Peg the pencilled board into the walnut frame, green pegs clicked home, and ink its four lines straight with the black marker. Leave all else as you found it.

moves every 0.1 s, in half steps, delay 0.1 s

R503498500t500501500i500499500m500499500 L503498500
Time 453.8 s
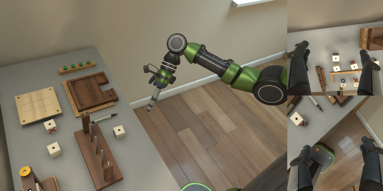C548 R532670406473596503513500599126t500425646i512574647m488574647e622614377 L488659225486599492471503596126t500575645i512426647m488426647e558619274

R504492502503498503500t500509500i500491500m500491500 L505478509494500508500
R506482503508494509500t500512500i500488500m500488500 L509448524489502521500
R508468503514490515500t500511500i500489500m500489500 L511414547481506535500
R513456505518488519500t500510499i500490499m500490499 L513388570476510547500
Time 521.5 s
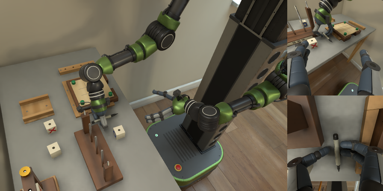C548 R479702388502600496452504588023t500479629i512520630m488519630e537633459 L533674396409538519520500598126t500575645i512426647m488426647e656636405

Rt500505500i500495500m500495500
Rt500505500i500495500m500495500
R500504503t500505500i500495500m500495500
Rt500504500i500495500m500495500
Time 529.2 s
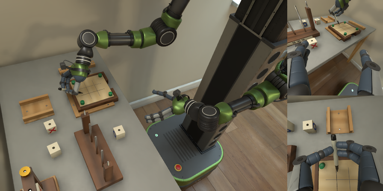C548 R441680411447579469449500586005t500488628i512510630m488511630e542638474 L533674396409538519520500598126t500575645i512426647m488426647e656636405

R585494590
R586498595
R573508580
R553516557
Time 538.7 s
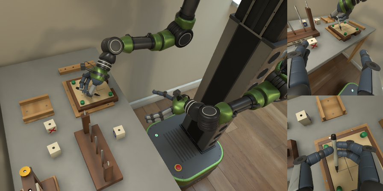C548 R458683414440579484475500597005t500488629i512510630m488511631e562642481 L533674396409538519520500598126t500575645i512426647m488426647e656636405

R497502503
R498500507
R497500511
R495500515
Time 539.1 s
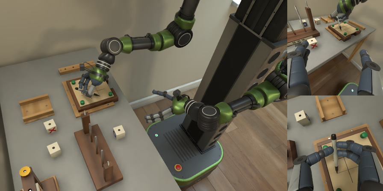C548 R457683414440579484475500597005t500488629i512510630m488511630e562642481 L533674396409538519520500598126t500575645i512426647m488426647e656636405

R489500524
R485498531
R483498535
R482498536
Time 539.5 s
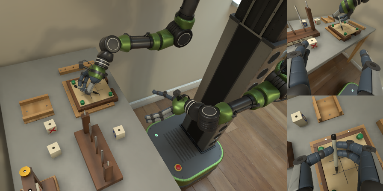C548 R455684418441579484475500597005t500488629i512510630m488510630e561642481 L533674396409538519520500598126t500575645i512426647m488426647e656636405

R483498538
R483498538
R482498539
R482500539
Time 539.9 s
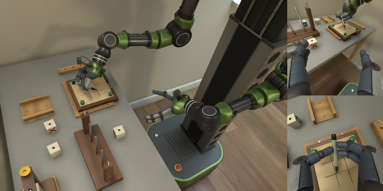C548 R452683424441579484475500597005t500488629i512510630m488510630e561642482 L533674396409538519520500598126t500575645i512426647m488426647e656636405

R480498538
R480498538
R482498536
R482498539
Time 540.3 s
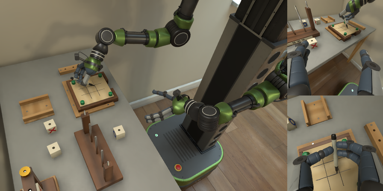C548 R448684430441579484475500597005t500488629i512510630m488510630e560642482 L533674396409538519520500598126t500575645i512426647m488426647e656636405

R483498538
R482498536
R485498531
R489498524
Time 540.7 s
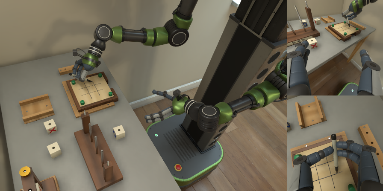C548 R445684435440579484475500597005t500488629i512510630m488510630e558642482 L533674396409538519520500598126t500575645i512426647m488426647e656636405

R494500517
R497498511
R501494507
R507484504
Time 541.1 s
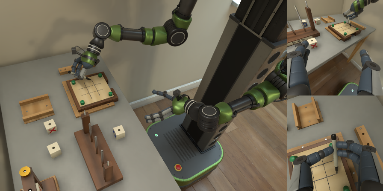C548 R444684438441579484475500597005t500488629i512510630m488510630e557642482 L533674396409538519520500598126t500575645i512426647m488426647e656636405

R513464496501498499500
R519448482502496493500
R535462450506492483500
R553488420509488472500
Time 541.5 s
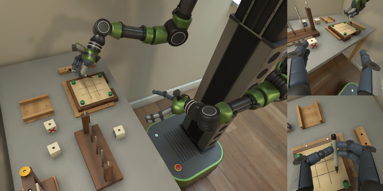C548 R446678437442580484474500596005t500488629i512510630m488511630e557642482 L533674396409538519520500598126t500575645i512426647m488426647e656636405

R568512397511486465500
R576524388511484462500
R579530385513484461500
R579530385513484461500
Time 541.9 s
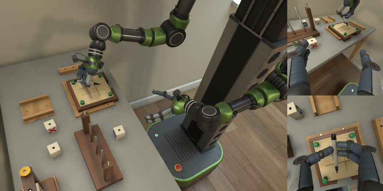C548 R457680421459590486466500594005t500488629i512510630m488511630e553641479 L533674396409538519520500598126t500575645i512426647m488426647e656636405

R579530385513484461500
R579530385511482459500
R577532386511482459500
R573536393510484464500
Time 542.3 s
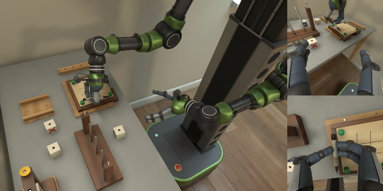C548 R469686402481598490458501591005t500488629i512510630m488511630e546639471 L533674396409538518520500598126t500575645i512426647m488426647e656636405

R558544418508488471500
R540550446505492482500
R522540471502496490500
hold
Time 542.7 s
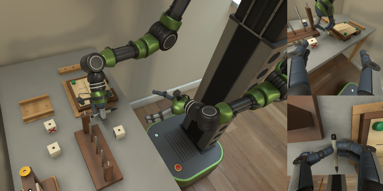C548 R479693389497600494453504588005t500488629i512510630m488511630e540635462 L533674395409538519520500598126t500575645i512426647m488426647e656636405

hold
hold
R501500501500500500500
hold
R501506501
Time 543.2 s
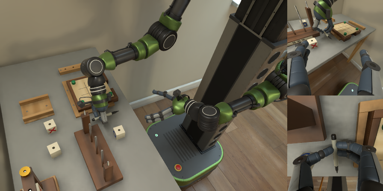C548 R479695388498600494452505588005t500488629i512510630m488511630e539634461 L533674396409538519520500598126t500575645i512426647m488426647e656636405

R500520503499500501500
R500532503
R500534503
R501528501500500503500
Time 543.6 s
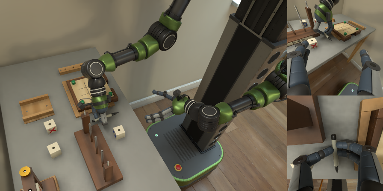C548 R479699388498600494452505588005t500488629i512510630m488511630e539634461 L533674395409538519520500598126t500575645i512426647m488426647e656636405

R501518501
hold
hold
R501502501
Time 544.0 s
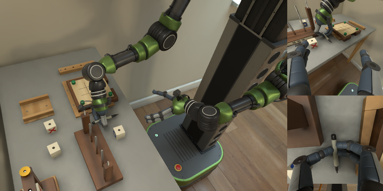C548 R479702388497600494452504588005t500488629i512510630m488511630e539634461 L533674395409538519520500598126t500575645i512426647m488426647e656636405

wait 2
Rt500506497i500495498m500495498
Rt500502499i500498499m500498499
Rt500499500i500501500m500501500
Rt500498500i500502500m500502500
Rt500497500i500503500m500503500
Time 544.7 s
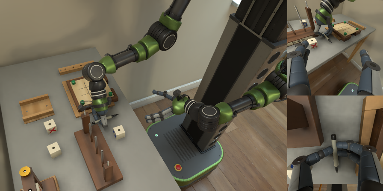C548 R479702388497600494452504588007t500487629i512511630m488511630e539634461 L533674396409538519520500598126t500575645i512426647m488426647e656636405

R501500501t500496500i500504500m500505500
Rt500493500i500507500m500508500
Rt500492501m500509501
Rt500493501
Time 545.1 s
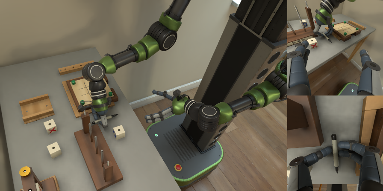C548 R479702388497600494452504588017t500482628i512516630m488516629e539634461 L533674395409538519520500598126t500575645i512426647m488426647e656636405

Rt500495501m500505501
R501498501t500497501m500504501
R501490501t500501500i500499500m500501501
R501476501t500505498i500497499m500497500
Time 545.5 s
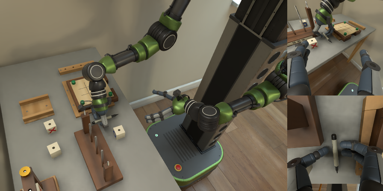C548 R479702388497600494452504588027t500477629i512519630m488521630e539634461 L533674395409538519520500598126t500575645i512426647m488426647e656636405

R500454500t500509496i500494498m500493498
R501436501t500509495i500494497m500493497
R503420500t500499502i500503501m500500501
R503414500
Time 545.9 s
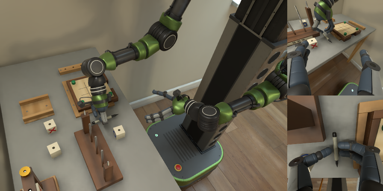C548 R479694388497600493452504588012t500485625i512514628m488516628e540635461 L533674395409538519520500598126t500575645i512426647m488426647e656636405

R501434501i500505502
R501462501
hold
hold
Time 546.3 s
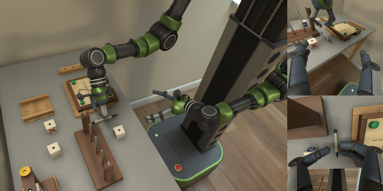C548 R479685388497600493452504588021t500481629i512519630m488518631e540635461 L533674395409538519520500598126t500575645i512426647m488426647e656636405

hold
R501498501
R497486511t500491500i500508500m500509500
R491466528499500501500t500483505i500517505m500517505
R489444552496500507500t500477515i500523516m500524516
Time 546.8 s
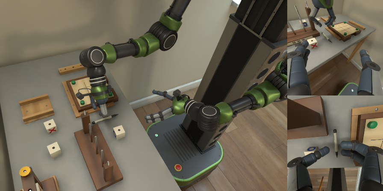C548 R479684389497600494452504588029t500476630i512523631m488523631e540635461 L533674395409538519520500598126t500575645i512426647m488426647e656636405

R498426574492500515500t500476515i500527515m500527515
R513424587488500525500t500473509i500525509m500525508
R530432590485500533500t500474503i500526502m500525502
R541442588482498539500t500476500i500518501m500518501
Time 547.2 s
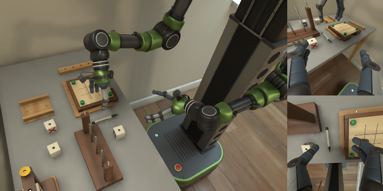C548 R478673400488599489452504587093t500445645i512554647m488554647e545638468 L533674395409538519520500598126t500575645i512426647m488426647e656636405

R548448584480498540500
R550452582479498542500i500508500m500508500
R551454581479498542500t500498500
R550454579480500543500
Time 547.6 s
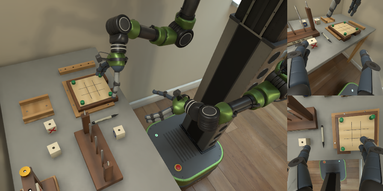C548 R485664414466591477450503587126t500425645i512572647m488572647e563642481 L533674396409538519520500598126t500575645i512426647m488426647e656636405

R550454579480500543500
R549456575480500540500
R545460568482500536500
R534470553488500528500
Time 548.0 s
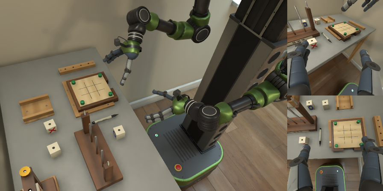C548 R492657426447578467449501586126t500425645i512574647m488574647e585641492 L533674396409538519520500598126t500575645i512426647m488426647e656636405

R522482532492500518500
hold
hold
hold
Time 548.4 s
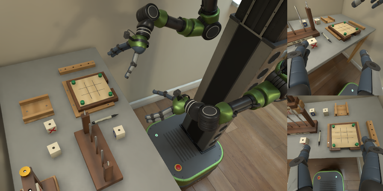C548 R496654431439571464449500586126t500425645i512574647m488574647e598638496 L533674396409537519520500598126t500575645i512426647m488426647e656636405

hold
hold
hold
hold
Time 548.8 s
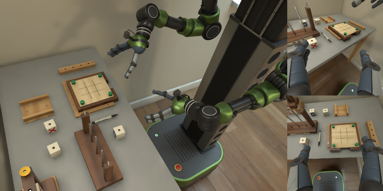C548 R495654431439570464449500586126t500425645i512574647m488574647e598637496 L533674396409538519520500598126t500575645i512426647m488426647e656636405

hold
hold
hold
hold
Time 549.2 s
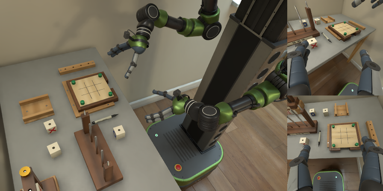C548 R495654431439571464449500586126t500425645i512574647m488574647e598637496 L533674396409538519520500598126t500575645i512426647m488426647e656636405

done
